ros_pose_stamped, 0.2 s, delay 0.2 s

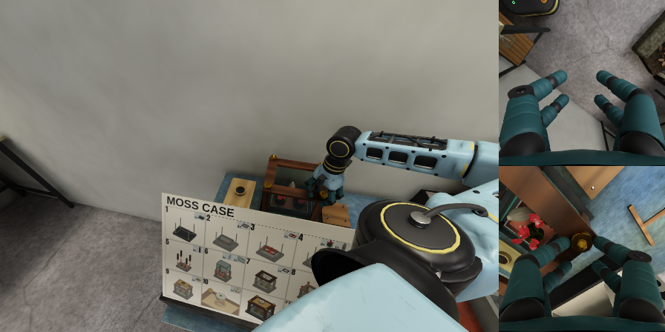R 257 -465 203, 0 0 -100, -100 6 0, 28, tips 18 -22 131, 19 22 131, -19 22 131, -19 -22 131. L 444 393 297, 1 0 -100, 10 100 0, 36, tips 19 26 131, 19 -26 131, -19 -26 131, -19 26 131. Base. Head -39 44. Camera 116 -51 700, 56 -45 -70, -62 -78 0
right_pose: {position: {x: 0.2568, y: -0.4650, z: 0.2030}, orientation: {x: -0.686, y: 0.728, z: -0.001, w: 0.001}}
right_gripper: {position: 0.0281}
right_thumb: {thumb_x: 0.0182, thumb_y: -0.0221, thumb_z: 0.1313}
right_index: {index_x: 0.0186, index_y: 0.0222, index_z: 0.1313}
right_middle: {middle_x: -0.0186, middle_y: 0.0217, middle_z: 0.1312}
right_ring: {ring_x: -0.0186, ring_y: -0.0221, ring_z: 0.1308}
left_pose: {position: {x: 0.4437, y: 0.3928, z: 0.2971}, orientation: {x: 0.049, y: 0.999, z: 0.000, w: 0.003}}
left_gripper: {position: 0.0356}
left_thumb: {thumb_x: 0.0188, thumb_y: 0.0256, thumb_z: 0.1312}
left_index: {index_x: 0.0186, index_y: -0.0262, index_z: 0.1310}
left_middle: {middle_x: -0.0186, middle_y: -0.0261, middle_z: 0.1313}
left_ring: {ring_x: -0.0186, ring_y: 0.0257, ring_z: 0.1310}
base: {forward: 0.0000, left: 0.0000, turn_left: 0.000}
head: {pan: -0.675, tilt: 0.769}

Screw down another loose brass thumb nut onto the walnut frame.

right_pose: {position: {x: 0.2569, y: -0.4651, z: 0.2033}, orientation: {x: -0.691, y: 0.723, z: 0.000, w: 0.001}}
right_gripper: {position: 0.0199}
right_thumb: {thumb_x: 0.0182, thumb_y: -0.0161, thumb_z: 0.1313}
right_index: {index_x: 0.0186, index_y: 0.0162, index_z: 0.1313}
right_middle: {middle_x: -0.0186, middle_y: 0.0167, middle_z: 0.1312}
right_ring: {ring_x: -0.0186, ring_y: -0.0181, ring_z: 0.1309}
left_pose: {position: {x: 0.4439, y: 0.3926, z: 0.2971}, orientation: {x: 0.049, y: 0.999, z: 0.000, w: 0.002}}
left_thumb: {thumb_x: 0.0188, thumb_y: 0.0256, thumb_z: 0.1311}
left_index: {index_x: 0.0186, index_y: -0.0258, index_z: 0.1309}
left_middle: {middle_x: -0.0186, middle_y: -0.0259, middle_z: 0.1312}
left_ring: {ring_x: -0.0186, ring_y: 0.0253, ring_z: 0.1309}
base: {forward: -0.0001, left: -0.0001, turn_left: 0.000}
